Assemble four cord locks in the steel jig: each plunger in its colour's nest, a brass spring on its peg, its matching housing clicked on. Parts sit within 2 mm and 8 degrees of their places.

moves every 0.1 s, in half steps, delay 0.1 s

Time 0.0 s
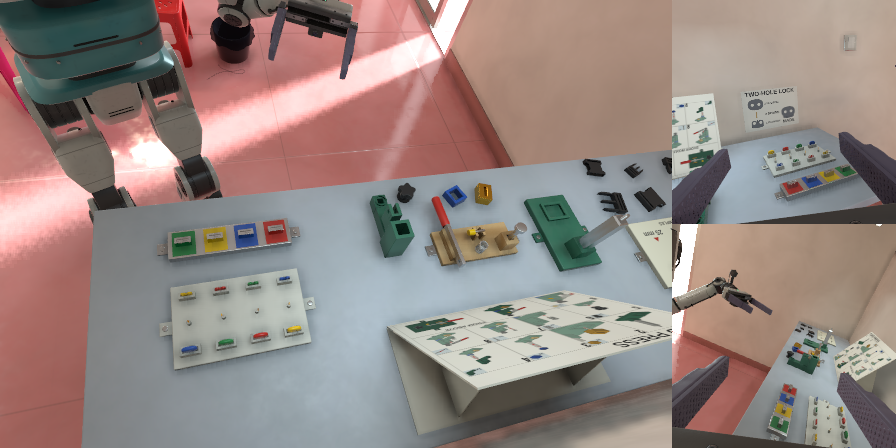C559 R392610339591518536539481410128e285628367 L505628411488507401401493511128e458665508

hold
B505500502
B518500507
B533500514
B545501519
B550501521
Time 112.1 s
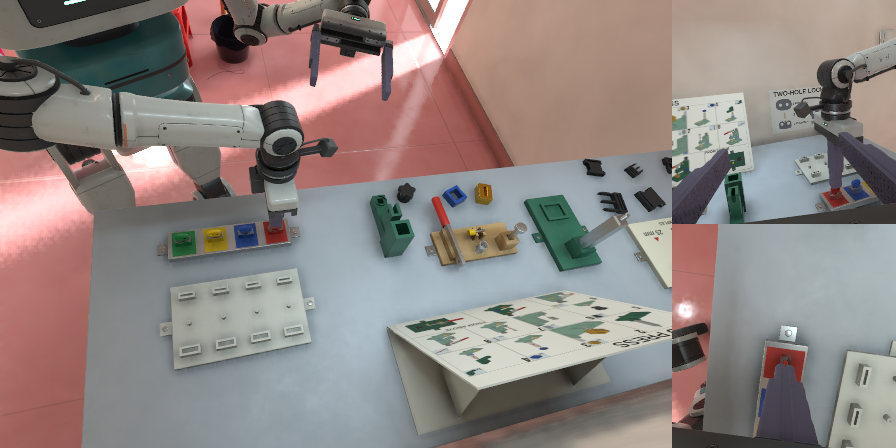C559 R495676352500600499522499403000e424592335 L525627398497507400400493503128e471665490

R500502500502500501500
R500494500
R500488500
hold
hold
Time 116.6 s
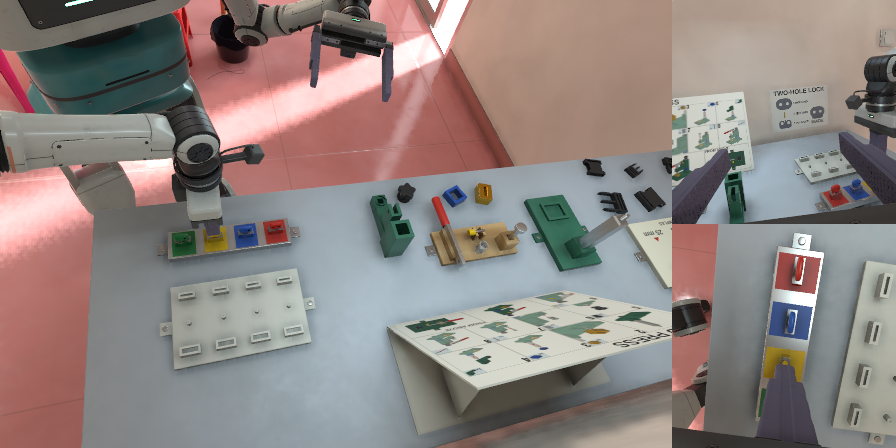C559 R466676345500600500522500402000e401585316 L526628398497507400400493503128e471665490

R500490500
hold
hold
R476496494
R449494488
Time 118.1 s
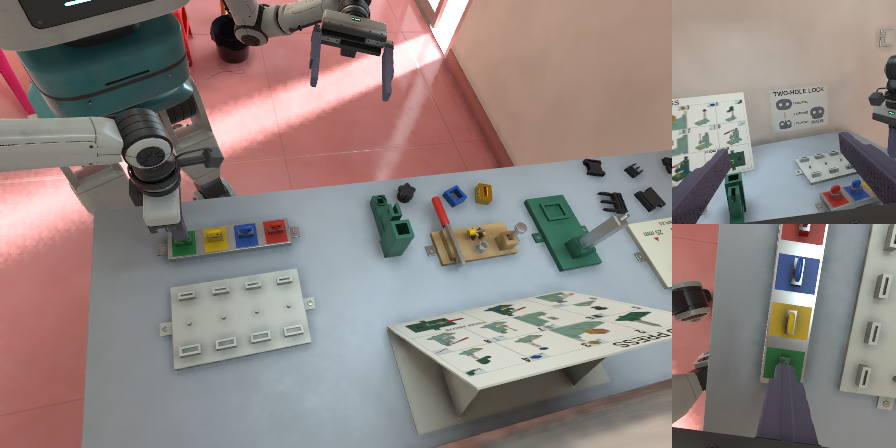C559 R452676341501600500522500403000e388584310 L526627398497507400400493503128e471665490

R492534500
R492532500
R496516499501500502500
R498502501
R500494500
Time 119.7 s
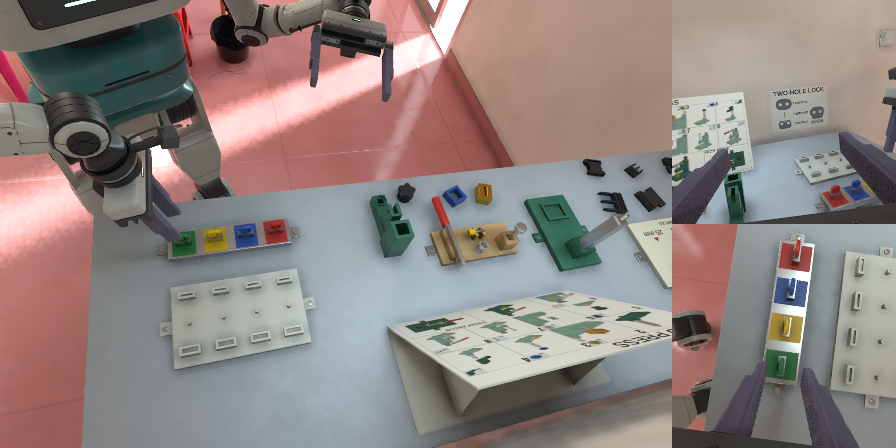C559 R451665341526596506522500403048e367581306 L526628398497507400400493503128e471665490

R491472492508500462540
R492476494509500464540
R494480493509500464500
R494484493509500464500
R495488495509500464500
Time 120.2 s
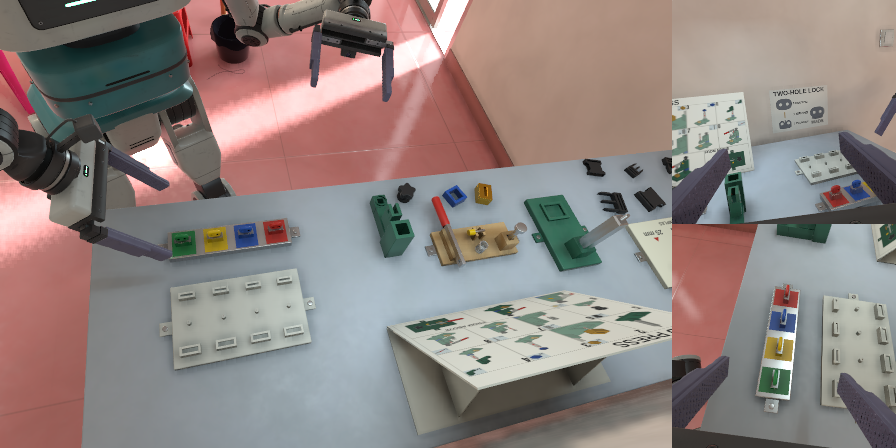C559 R449657339558581513522500402128e339590309 L526628398497507400400493503128e471665490

R495494497507500467500
R498498499504500478500
hold
hold
hold
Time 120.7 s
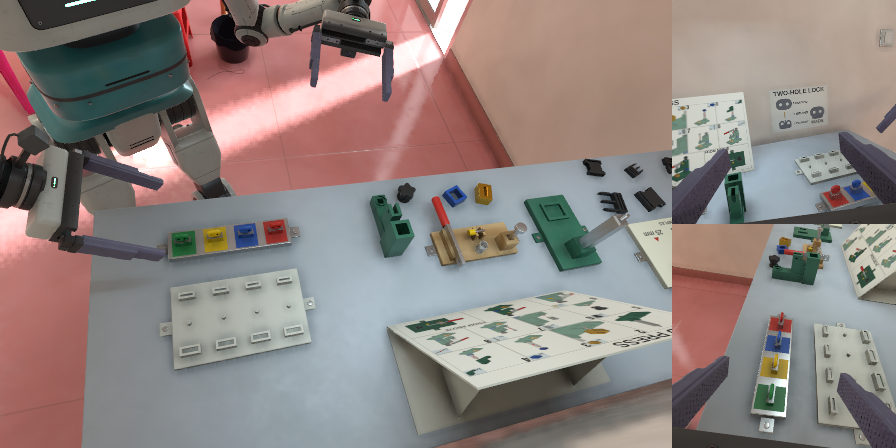C559 R448655338575564517522500402128e325596314 L526628398497507400400493503128e471665490

hold
hold
hold
hold
hold
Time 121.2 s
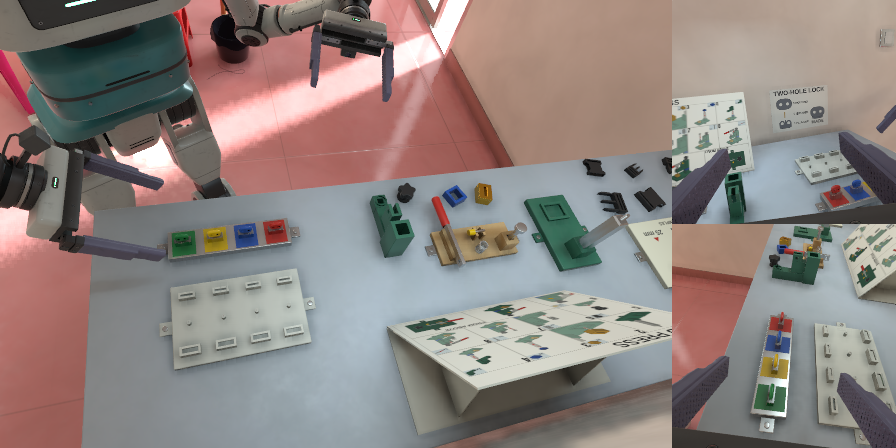C559 R448655338575564517522500402128e325596314 L526628398497507400400493503128e471665490

hold
hold
hold
hold
hold
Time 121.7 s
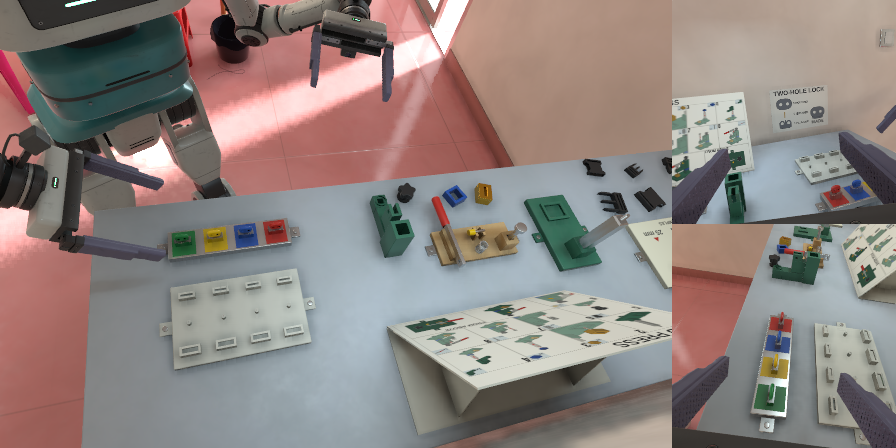C559 R448655338575564517522500402128e325596314 L526628398497507400400493503128e471665490

done
